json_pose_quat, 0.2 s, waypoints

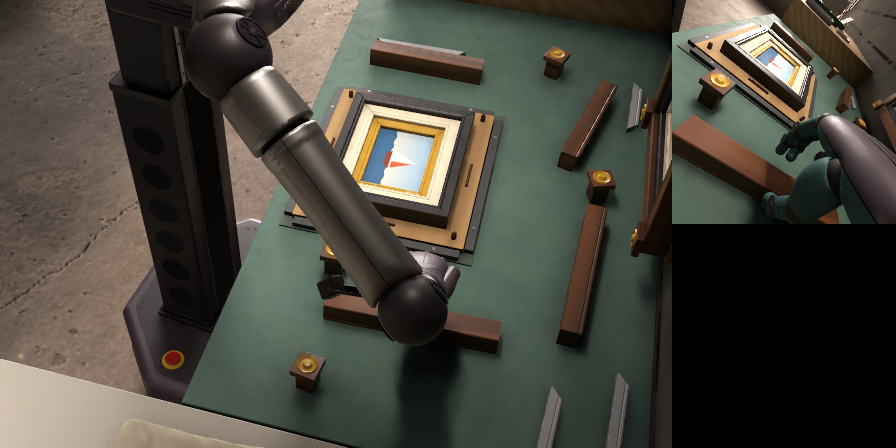R 457 -310 54, -3 15 -99, -14 98 15, 44, tips 15 17 124, 24 76 125, 6 77 126, -10 40 66, -22 39 60. Base. Camera 630 -1013 1043, -25 61 -75, 93 38 0
{"arm": {"position": [0.457, -0.310, 0.054], "rotation": [0.008, 0.072, -0.995, -0.076], "gripper": 0.044, "thumb": [0.015, 0.017, 0.124], "index": [0.024, 0.076, 0.125], "middle": [0.006, 0.077, 0.126], "ring": [-0.010, 0.040, 0.066], "little": [-0.022, 0.039, 0.060]}, "base": [0.000, 0.000, 0.000]}

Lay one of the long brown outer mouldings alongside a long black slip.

{"arm": {"position": [0.458, -0.308, 0.044], "rotation": [0.007, 0.072, -0.995, -0.072], "middle": [0.006, 0.077, 0.125], "little": [-0.021, 0.039, 0.060]}}
